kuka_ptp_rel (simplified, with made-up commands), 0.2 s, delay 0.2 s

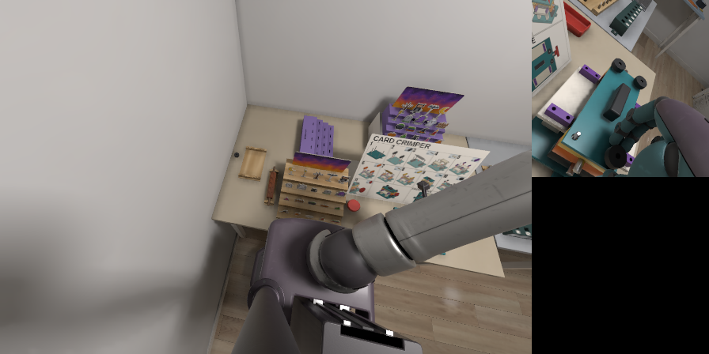R joints 56 47 2 123 46 -30 -13, 260 -372 118, 1 1 -100, 0 -100 -1, 26, tips 14 26 124, 24 67 125, 6 67 125, -10 41 64, -22 40 57. Torso joints 867. Base. Camera 1 163 881, 42 8 -90, 19 -98 0

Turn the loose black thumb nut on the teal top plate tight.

PTP_REL {A1 1.77, A2 0.34, A3 -0.89, A4 -1.58, A5 -2.16, A6 1.34, A7 -0.13}
GRIP(26.0)
